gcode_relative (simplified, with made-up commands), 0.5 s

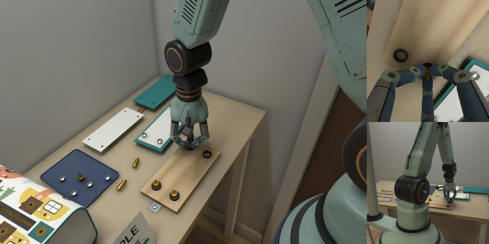R 364 -24 35, -1 0 -100, 98 18 -1, 9, tips 0 -12 146, 10 6 146, -12 6 146. Base. Camera 12 346 540, 54 -54 -65, -72 -69 -3

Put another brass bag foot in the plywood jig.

G91 G1 X-0.3 Y0.3 Z-5.0 A0.0 B0.0 C0.0 S20.6
M100 (thumb) 0.0 -13.2 4.4
M100 (index) 15.9 8.9 6.3
M100 (middle) -17.0 9.6 6.6
